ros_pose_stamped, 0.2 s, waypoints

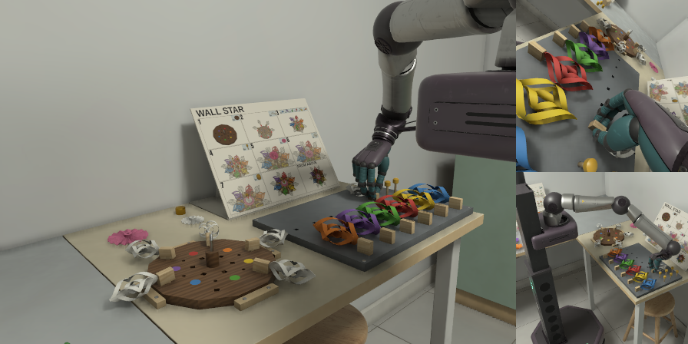R 506 -314 22, 0 0 -100, 0 100 0, 8, tips 15 36 124, 23 59 125, 6 58 125, -10 40 64, -21 39 57. Base. Camera -92 581 339, 74 -62 -24, -65 -76 -3
pose: {position: {x: 0.5065, y: -0.3137, z: 0.0216}, orientation: {x: -0.001, y: -1.000, z: 0.000, w: 0.002}}
gripper: {position: 0.0076}
thumb: {thumb_x: 0.0153, thumb_y: 0.0360, thumb_z: 0.1240}
index: {index_x: 0.0234, index_y: 0.0592, index_z: 0.1253}
middle: {middle_x: 0.0061, middle_y: 0.0581, middle_z: 0.1252}
ring: {ring_x: -0.0097, ring_y: 0.0400, ring_z: 0.0635}
little: {little_x: -0.0211, little_y: 0.0392, little_z: 0.0574}
base: {forward: 0.0000, left: 0.0000, turn_left: 0.000}

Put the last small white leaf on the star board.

pose: {position: {x: 0.5058, y: -0.3136, z: 0.0292}, orientation: {x: -0.001, y: -1.000, z: 0.000, w: 0.001}}
gripper: {position: 0.0000}
thumb: {thumb_x: 0.0169, thumb_y: 0.0493, thumb_z: 0.1194}
index: {index_x: 0.0226, index_y: 0.0524, index_z: 0.1233}
middle: {middle_x: 0.0057, middle_y: 0.0517, middle_z: 0.1226}
ring: {ring_x: -0.0097, ring_y: 0.0400, ring_z: 0.0606}
little: {little_x: -0.0204, little_y: 0.0402, little_z: 0.0555}
base: {forward: 0.0000, left: -0.0001, turn_left: 0.000}
